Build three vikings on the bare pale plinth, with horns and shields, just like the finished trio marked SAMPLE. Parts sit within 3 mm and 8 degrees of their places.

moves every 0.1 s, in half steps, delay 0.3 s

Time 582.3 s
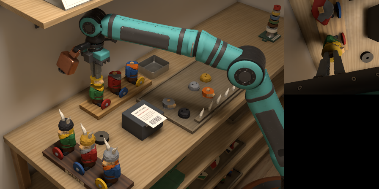C537 R463725567500600500575500434011

hold
hold
hold
R505496503
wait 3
R503496499
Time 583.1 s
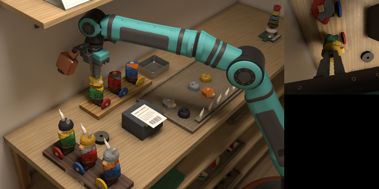C537 R463725568500600500575500434011

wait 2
R503498499
R504502500
R504504500498500499500
R504504500
R502504501
R502504501
R503504499
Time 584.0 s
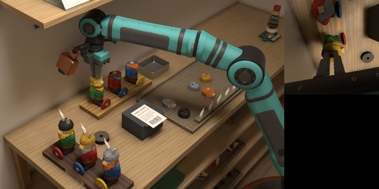C537 R464725568501600500575499434011

R503502499
hold
hold
R503502499
R503504499
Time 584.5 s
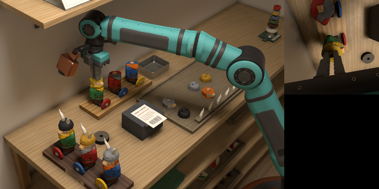C537 R464727568501600500575499434011

R503506499
R502504501
R504502502
R504500502499500502516
hold
R503498499
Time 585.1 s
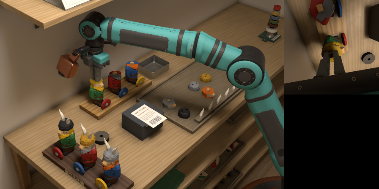C537 R463728568501600500575499434011

hold
R503496499
R503486499
R504474500
R518460500
R536456500500498500500
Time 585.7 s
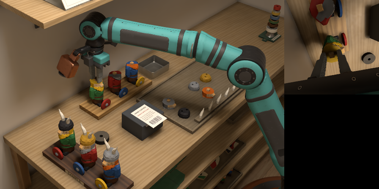C537 R464728568500600499575499434027

R565464499500496500500
R595478499502494501500
R631496499502492501500
R657512499502490501500
R676532502500488500500
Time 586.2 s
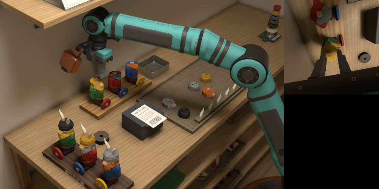C537 R469722568500600499576499435027

R683550501500488500500
R686568500500488500500
R684580499500488500500
R669580498500490500500
R648574499500492500500
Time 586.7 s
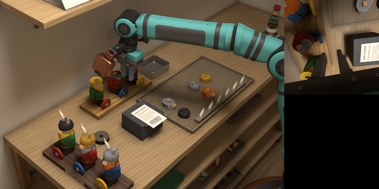C537 R501728568500600500581500441027

R614558500501494498500
R585544500501496498500
R549524500
R525510499
hold
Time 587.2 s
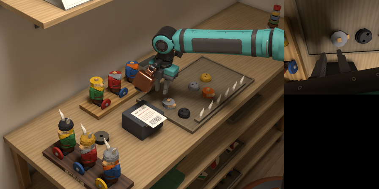C537 R532743568499600500584501446027

hold
hold
R502506501
R502516501
R502526501
R500530500
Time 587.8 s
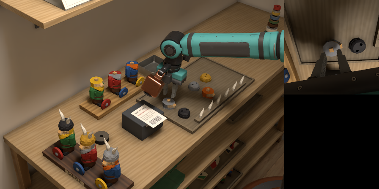C537 R536745568500600500585500447027

R503528499
R503522499
R503514499
R502510501
hold
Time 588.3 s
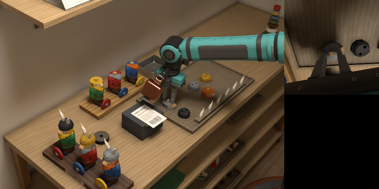C537 R536751568500600500585500447027

hold
R503498499
R503498499500498500473
hold
hold
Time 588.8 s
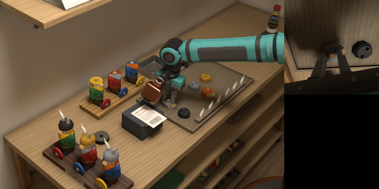C537 R536753568500600500585500447027

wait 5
R501498498
hold
hold
R487486504500502500500
R467470512499504502500
R436444524500506500500
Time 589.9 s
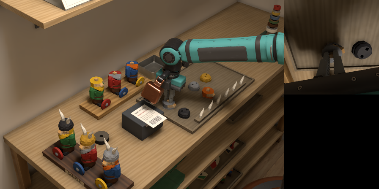C537 R536753568500600500585500448011

R410422533500508500500
R380404542500510500500
R357392549500512500500
R342390555500512500500
R339396558502514501500
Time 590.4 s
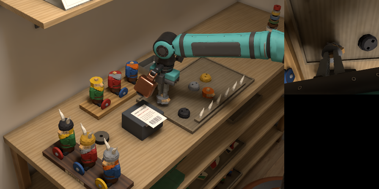C537 R525744572500600500583500445011

R350414554502512501500
R367436547501512503500
R393468538
R420494529501508503500
R453512519
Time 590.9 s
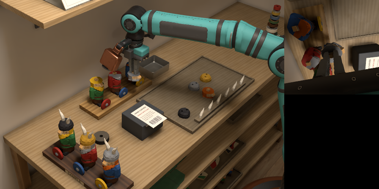C537 R494724583501600500578500437011

R478518509
R494514504500500500500
hold
hold
hold
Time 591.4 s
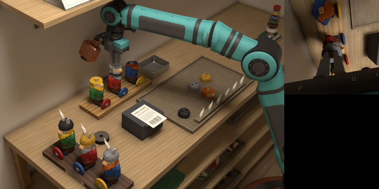C537 R481724587500600501575500434011

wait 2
R502500501
R502502501
R502504501
R502504501
R503504499
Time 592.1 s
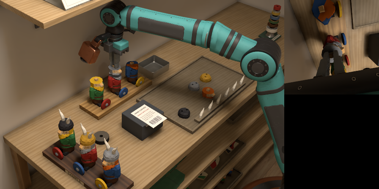C537 R481725588500600500576500434011

hold
R504502500
hold
hold
hold
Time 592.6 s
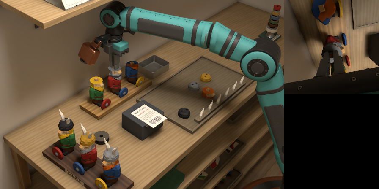C537 R480727588500600500576500434011

R503502499
R503506499
R503506499
R502504501
hold
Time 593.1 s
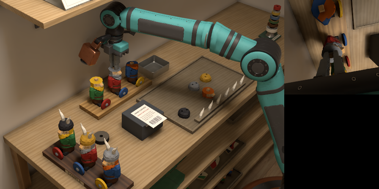C537 R481727588500600500576500434011

R502500501499502502516
hold
R503500499
R503498499500500500500
R503496499
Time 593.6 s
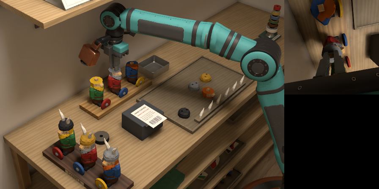C537 R481728588500600500575500434027

R503486499
R505474498
R518460500
R536456500
R566464502
R596478501
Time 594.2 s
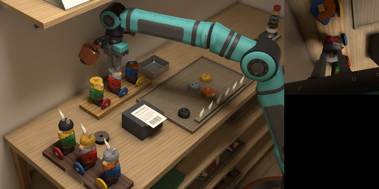C537 R481726588500600500575500434027

R630490501
R657494499500502500500
R678496498
R689498499
R691506500
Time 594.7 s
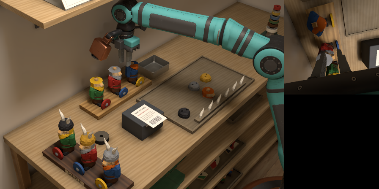C537 R497722588500600500575500434027

R692516501500502500500
R692532501
R691548500
R686568500501502498500
R675580499
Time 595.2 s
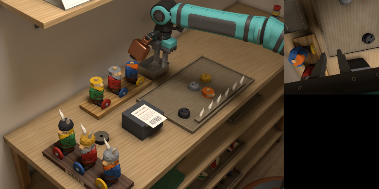C537 R534723588499600500574501433027

R653584499
R626576499
R589562500
R560544501
R531526500
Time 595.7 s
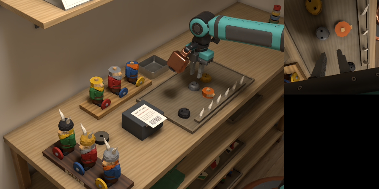C537 R570738588499600500574501432027

hold
R505502498
R503498499500502500500
hold
hold
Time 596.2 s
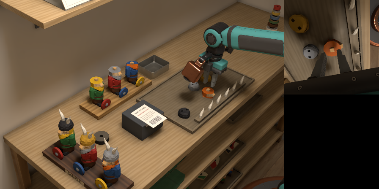C537 R579745588500600500574500432027

hold
R501506498
R499516497
R499526497
R499530497
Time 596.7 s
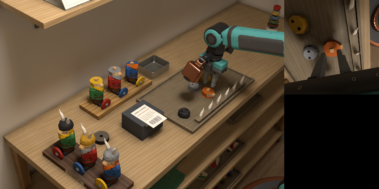C537 R580745588500600500573500432027

R501528498
R501522498
R503516499
R501510498
R501506498
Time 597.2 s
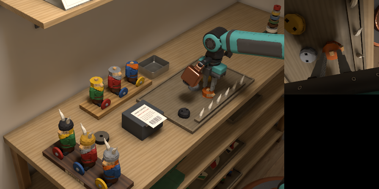C537 R579751588500600500573500432027

hold
hold
R503498499500498500473
hold
hold
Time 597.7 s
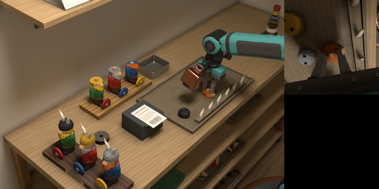C537 R579753588500600500573500432027

hold
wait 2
R493484501
R480466504
R454440511
R425416516
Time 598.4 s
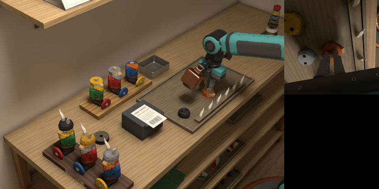C537 R579753588500600500574500432011

R389396525
R360384533
R338386537500498500500
R325398540
R321422540
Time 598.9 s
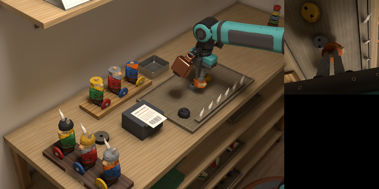C537 R563736592500600500574500432011

R318446540499498502500
R318470540
R323486540499498502500
R338502537
R360514533500498500500
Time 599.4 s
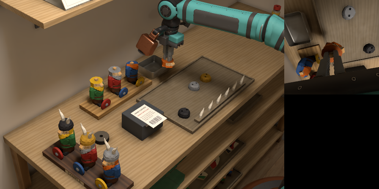C537 R527721600500600500574499433011

R396520524
R428522518
R462514510
hold
hold
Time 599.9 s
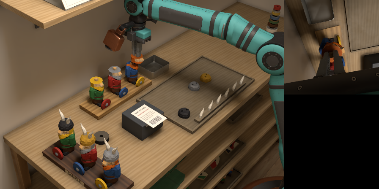C537 R500724606501600499575499434011

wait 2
R504500502
R504502502
R504504502
R503504499
R503506499
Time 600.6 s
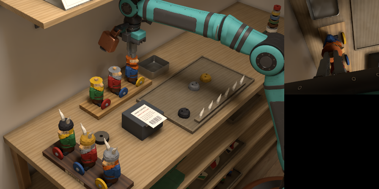C537 R498725607500600499575499434011

R503504499
R503504499
R503502499
hold
hold
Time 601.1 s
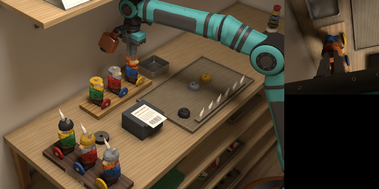C537 R498726607500600499575499434011

hold
R504502502
R504504502
R504506502
R503504499
R503502499
